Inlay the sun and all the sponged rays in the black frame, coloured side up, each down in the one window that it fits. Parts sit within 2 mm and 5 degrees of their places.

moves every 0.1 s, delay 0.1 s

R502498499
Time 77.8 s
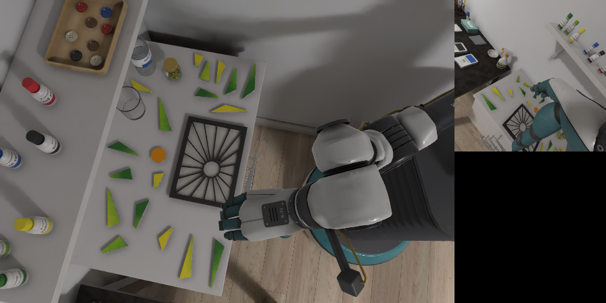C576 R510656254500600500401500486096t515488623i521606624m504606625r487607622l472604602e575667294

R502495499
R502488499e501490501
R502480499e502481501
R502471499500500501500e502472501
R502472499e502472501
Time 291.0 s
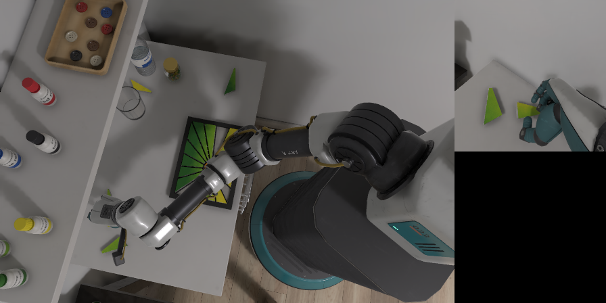C576 R415747263495600496402496522017t517524607i517569607m506543574r490540566l479539559e510709304

hold
hold
hold
hold
hold
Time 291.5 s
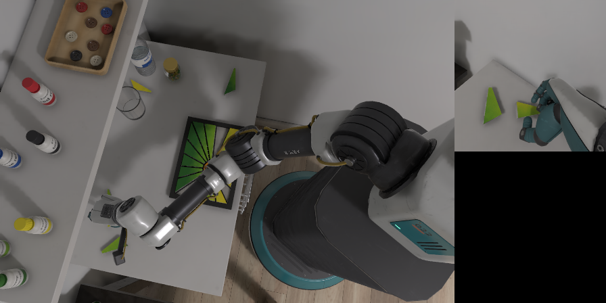C576 R414748263495600496402496522017t517524607i517569607m506543574r490540566l479539559e510708303

R502498495499507500500
R501500489499515501500
R501501481498525501500
R501502476497533502500
R501502474497536503500
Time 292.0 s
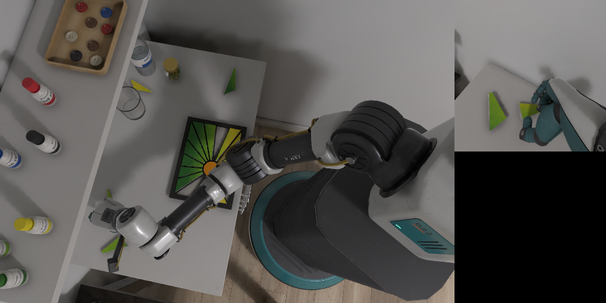C576 R414748258493600495411496545017t517524607i517569607m506543574r490540566l479539559e510710288

R501503474498536503500
R502506476499533503500
R502510478499530502500
R502511486499520502500
R501508494499511501500
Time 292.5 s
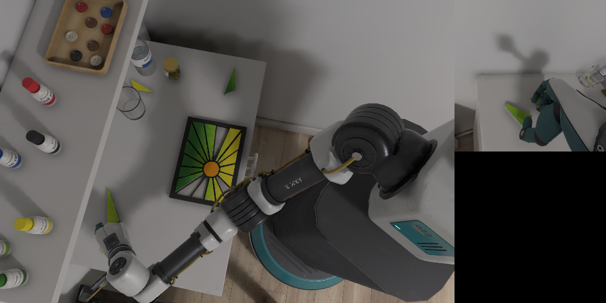C576 R414752246486599498449495586017t517524607i517569607m506543574r490540566l479539559e505700262

R502505500
hold
hold
hold
R501502499
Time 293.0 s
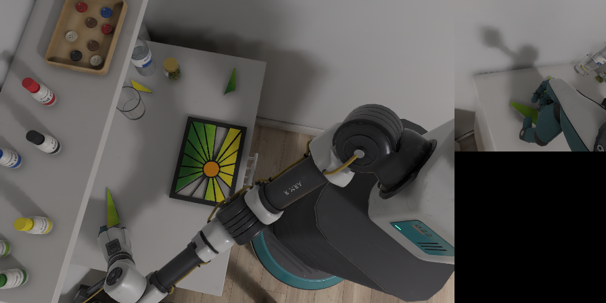C576 R414755245485599498454495589017t517524607i517569607m506543574r490540566l479539559e505699261

R500505499
R500506500
R501505501
R502503501
R502501500
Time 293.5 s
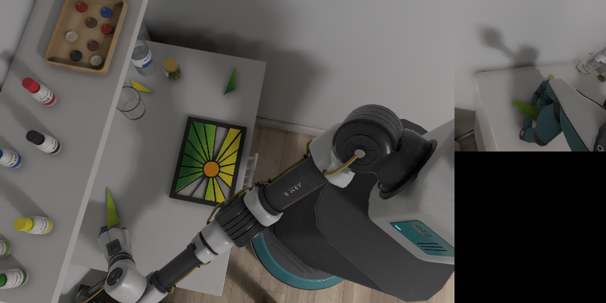C576 R414758245486599498454495589017t517524607i517569607m506543574r490540566l479539559e504698260

hold
hold
hold
Rt501505499i501495500
hold
Rt501505500
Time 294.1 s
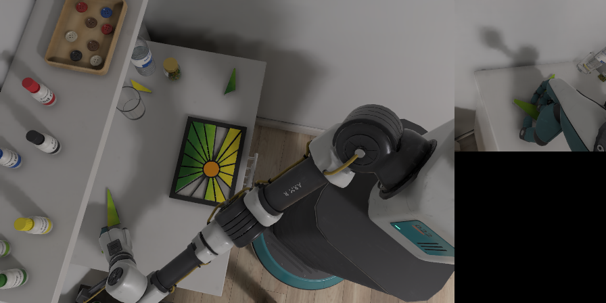C576 R414758245486599498454495589012t517527606i518566608m506543574r490540566l479539559e504698260

Rt500502500i500495500
Ri500495500
Rt500497500i500499500
Rt500501499i500498499m500500499r500500499l500500499
Rt500504498i501497497m500500497r500500497l500500497
Rt500507498i501493497l501500497
Rm500500497r500500497
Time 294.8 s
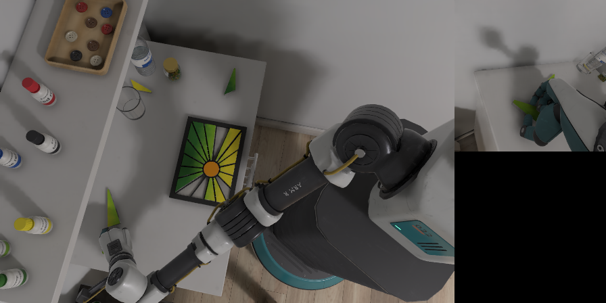C576 R414758245486599498454495589010t518529606i518564608m506543572r490540564l479539558e504698260

Rm500500497r500500497l501501498
Rm500500497l501501498
Rm500500497r500500497l500500498
R501497500m500500497r500500497l500500498
R501488501501499500500
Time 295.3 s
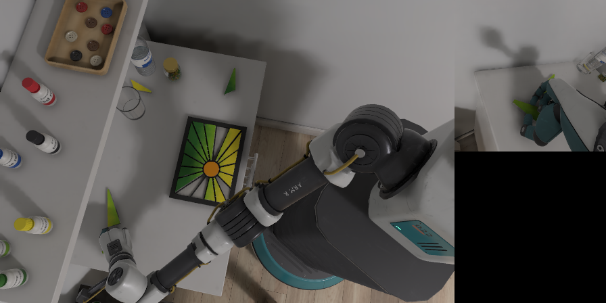C576 R414758245486599498454495589009t517529607i518564608m506544567r491540560l479540554e504698260

R502478501501497501500m500500497r499501497l500501498
R505476504500489500500
R509479507500481500500
R512485511500472499500m500501498r500501499l500501499
R515492512501464499500
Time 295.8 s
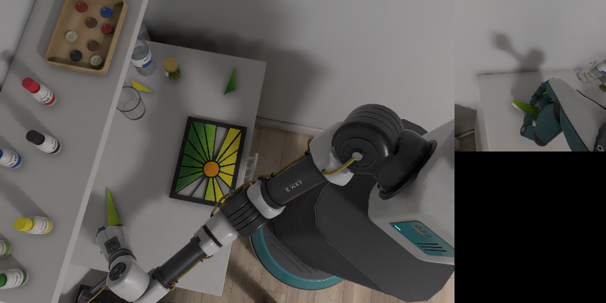C576 R416750247486599496439495579009t517529607i518563608m506544564r490541557l479541552e510707272

R517497514501458499500
R518498514501456500500r500502499
R519497514500457500500
R520497514501457500500
R520498514501457500500
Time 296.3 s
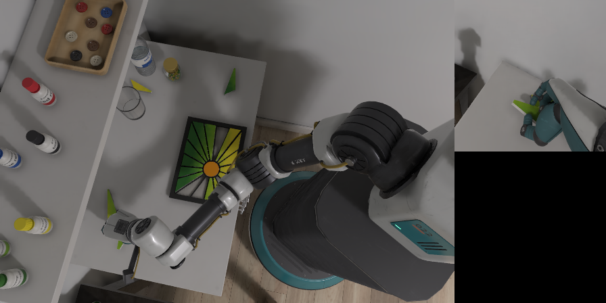C576 R424749254493599490402495519010t517529607i518563608m506545563r490543556l478542551e517713305

R520498514501457499500
R521498514501456499500
R522498514500456500500
R522498514500458500500
R522498514500460500500
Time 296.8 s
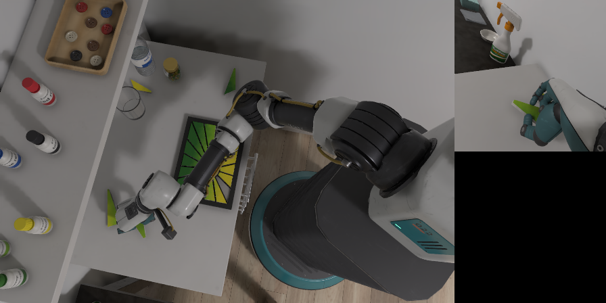C576 R435749261501600490416495447010t517529607i518563608m506545563r490543556l478542551e512693338

R521498513500463500500
R519498512500466500500
R517498511501468500500
R517498511501469500500
R518497511501468500500
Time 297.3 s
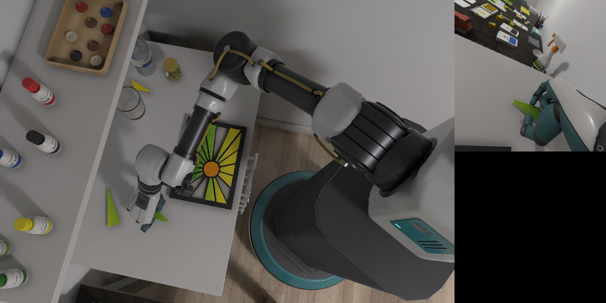C576 R446749267505600493462496408010t517529607i518563608m506545563r490543556l478542551e501668346

R519497512500468501500
R522496512500465501500
R525497515500460501500
R528497515500457500500
R529498516500457500500
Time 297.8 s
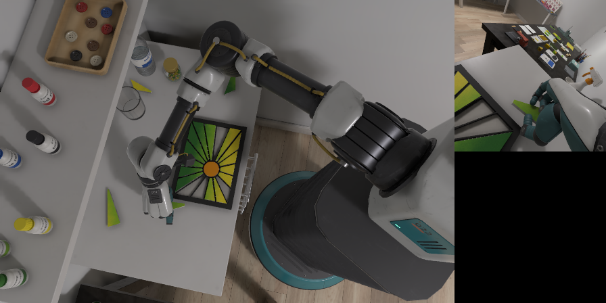C576 R459749274506600498530496405010t517529607i518563608m506545563r490543556l478542551e498664344

R530498517500457500500
R531499517500457501500
R530500516500459501500
R528502515500464500500
R518502511501476500500
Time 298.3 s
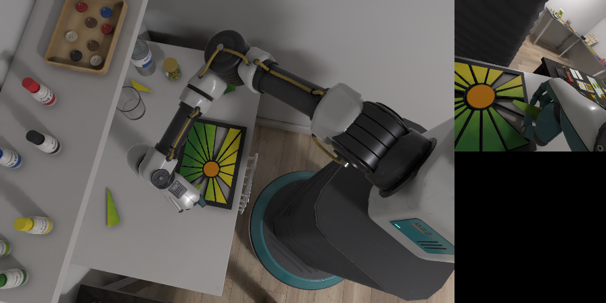C576 R472750282505600501582496443010t517529607i518563608m506545563r490543556l478542551e500671343

R509502505501488500500
R503501501
hold
hold
hold
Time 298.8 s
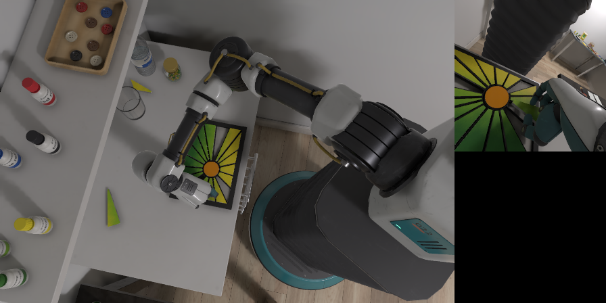C576 R476751284505600502590497457010t517529607i518563608m506545563r490543556l478542551e501674343

hold
hold
R500499499
R499499499
R500499499500499500500
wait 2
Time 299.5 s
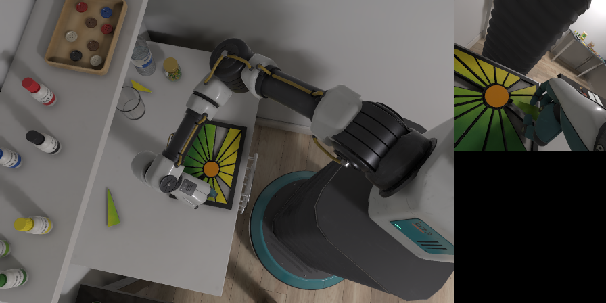C576 R476751284505600502590497457010t517529607i518563608m506545563r490543556l478542551e502675342

hold
R500501500
R500504500
R500505499
R501505499
R502503501
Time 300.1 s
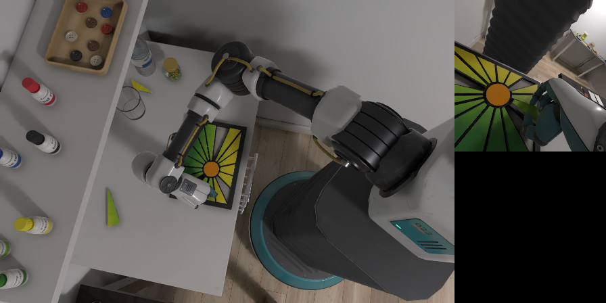C576 R476753284505600502590496457010t517529607i518563608m506545563r490543556l478542551e503679341

R502501503
R502499503
R502499502501500500500
hold
R501499499501500500500
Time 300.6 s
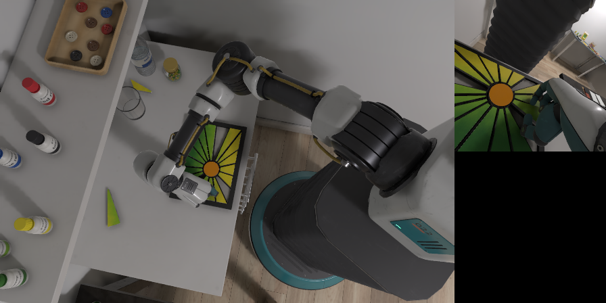C576 R476754285505600503590497457010t517529607i518563608m506545563r490543556l478542551e503678342

R500499499501500500500
Rt500505497i501495498
R501499499t500502499i500498499
Rt500499500i500501500
Rt500496500i500503500
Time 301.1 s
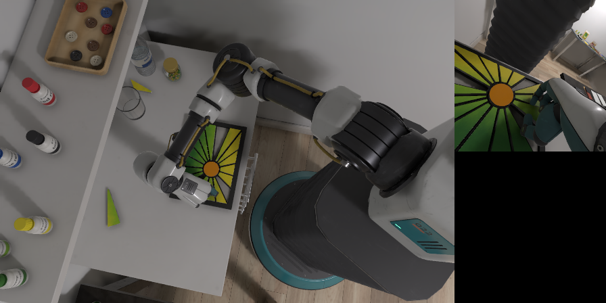C576 R476754285505600504590497457010t518529607i518563608m506545563r490543556l478542551e503679342

Rt500495501i500504500
Rt500497500m500499504r500499502l500499502
Rm500499506r500498506l500499503
Rt500501499m500501507r500499504l501497504
Rm500500506r500497504l501499505
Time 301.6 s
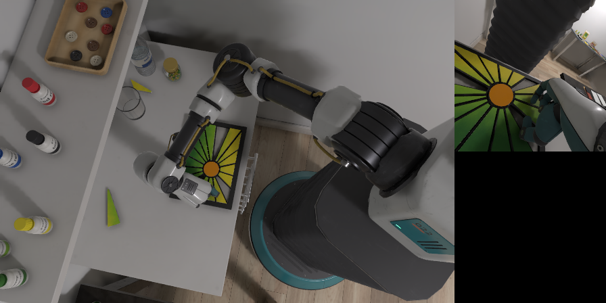C576 R476754285505600504590497457015t518525607i518567608m506543567r490542559l478540553e503679342

Rm500500506r500498504l500500503
Rl500500503
hold
Rr500500502l500500502
hold
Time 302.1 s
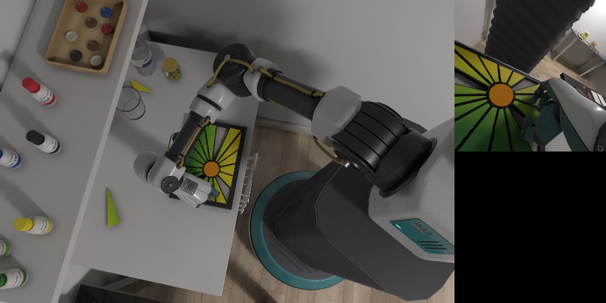C576 R476754285505600504590497457015t518526606i518567608m506544574r490539565l478539559e503679342

R500495499r500501501
R500490499r500501501l501500501
R495486498500503500500t499498500i499503499
R486487497499507500500
R476490495498512501500
R470494493498516501500
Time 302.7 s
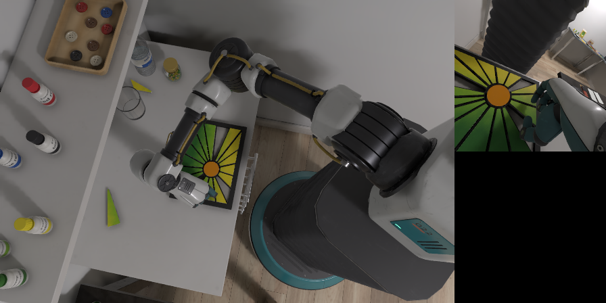C576 R472750284505600502587497452018t517524606i517570607m506544574r490540566l479539560e500674342

R467497492497520502500
R467499492497522502500
R467499493497525503500
R468498492497527504500
R467498493497529505500
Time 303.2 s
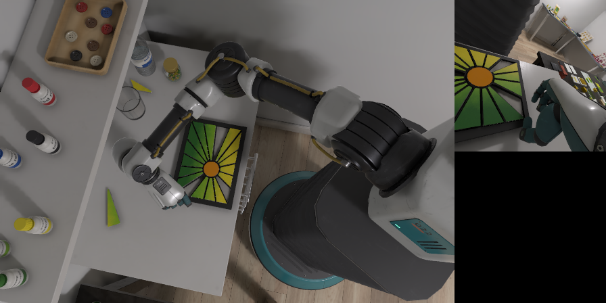C576 R456749281502600496564496423018t517524606i517570607m506544574r490540566l479539560e498674340

R467498493497531506500
R467499492497534506500
R468499492498536506500
R470499492499535507500
R475498493500532507500
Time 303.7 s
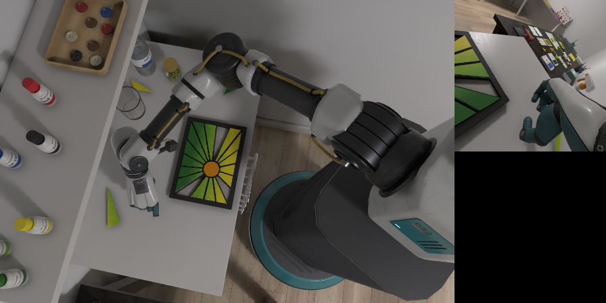C576 R438750278490599495512496401018t517524606i517570607m506544574r490540566l479539560e498668343

R478498493500529506500
R480498493500528505500
R482499492501527505500
R483499492502526505500
R482498493502527506500
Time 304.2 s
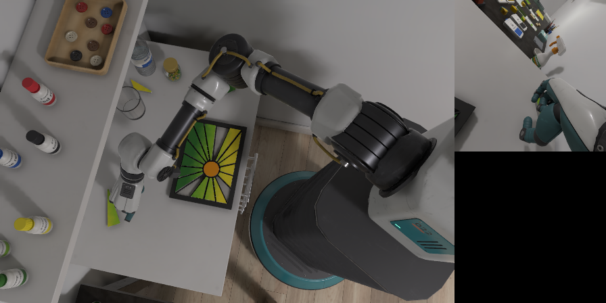C576 R427749275481598503464496407018t517524606i517570607m506544574r490540566l479539560e504679342

R480499493503530506500
R478500492504534506500
R476502491505537506500
R473506491506541506500
R475509491506540505500
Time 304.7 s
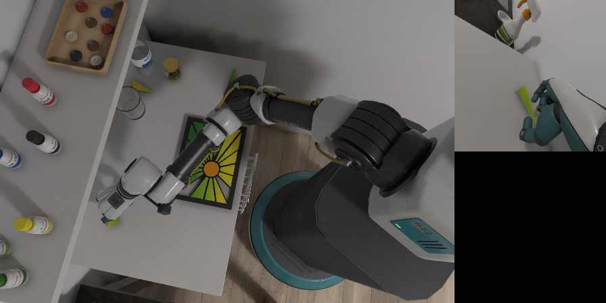C576 R415750273479596520420495440018t517524606i517570607m506544574r490540566l479539560e510703320

R484509492505528503500
R494507495503514502500
R499504499502505501500
hold
hold
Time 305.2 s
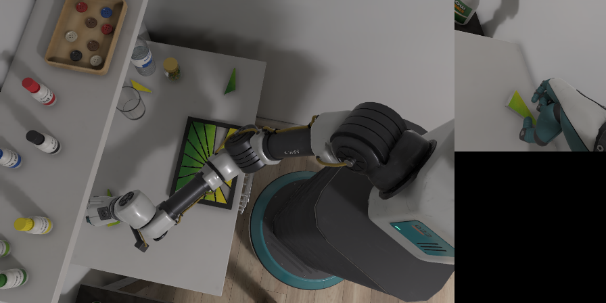C576 R409754271485594531405495469018t517524606i517570607m506544574r490540566l479539560e509708303

hold
hold
hold
R502503499
R502507499
